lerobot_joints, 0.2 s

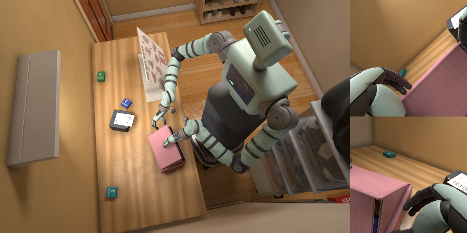R joints 29 43 -49 105 40 -57 101, 466 -112 87, 5 55 -83, 98 -18 -5, 36, tips 14 15 105, 18 63 105, 3 64 105. L joints 42 23 -60 104 28 -97 100, 468 14 127, 26 -2 -97, -96 7 -26, 60, tips 14 -3 105, 18 -76 105, 3 -76 105. Torso joints 389. Base. Camera 575 314 1300, -17 -34 -93, -87 49 -2
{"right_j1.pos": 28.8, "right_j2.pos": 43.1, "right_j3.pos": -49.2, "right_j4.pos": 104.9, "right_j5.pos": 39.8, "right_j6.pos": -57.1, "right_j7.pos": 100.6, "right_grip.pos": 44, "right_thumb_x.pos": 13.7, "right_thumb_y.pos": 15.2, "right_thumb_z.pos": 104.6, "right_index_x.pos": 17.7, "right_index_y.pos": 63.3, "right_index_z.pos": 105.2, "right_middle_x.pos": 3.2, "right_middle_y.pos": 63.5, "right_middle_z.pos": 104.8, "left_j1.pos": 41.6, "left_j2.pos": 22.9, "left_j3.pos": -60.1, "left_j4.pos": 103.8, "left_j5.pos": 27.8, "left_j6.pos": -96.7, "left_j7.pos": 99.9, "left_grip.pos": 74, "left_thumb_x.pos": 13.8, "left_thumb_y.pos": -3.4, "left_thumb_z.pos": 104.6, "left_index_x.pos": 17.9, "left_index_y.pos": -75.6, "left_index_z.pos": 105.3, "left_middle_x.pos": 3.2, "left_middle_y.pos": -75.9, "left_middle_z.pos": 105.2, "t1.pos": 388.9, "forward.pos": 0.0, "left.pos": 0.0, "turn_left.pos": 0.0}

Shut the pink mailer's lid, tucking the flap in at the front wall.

{"right_j1.pos": 29.0, "right_j2.pos": 42.5, "right_j3.pos": -49.7, "right_j4.pos": 103.8, "right_j5.pos": 40.1, "right_j6.pos": -57.2, "right_j7.pos": 100.5, "right_grip.pos": 45, "right_thumb_x.pos": 13.2, "right_thumb_y.pos": 14.4, "right_thumb_z.pos": 104.3, "right_index_x.pos": 16.5, "right_index_y.pos": 64.3, "right_index_z.pos": 105.5, "right_middle_x.pos": 3.3, "right_middle_y.pos": 63.6, "right_middle_z.pos": 104.8, "left_j1.pos": 40.1, "left_j2.pos": 23.5, "left_j3.pos": -62.7, "left_j4.pos": 104.0, "left_j5.pos": 20.7, "left_j6.pos": -93.9, "left_j7.pos": 101.9, "left_grip.pos": 56, "left_thumb_x.pos": 14.5, "left_thumb_y.pos": -9.1, "left_thumb_z.pos": 104.5, "left_index_x.pos": 17.8, "left_index_y.pos": -75.8, "left_index_z.pos": 105.3, "left_middle_x.pos": 3.2, "left_middle_y.pos": -76.1, "left_middle_z.pos": 105.2, "t1.pos": 388.5, "forward.pos": 0.0, "left.pos": 0.0, "turn_left.pos": 0.0}
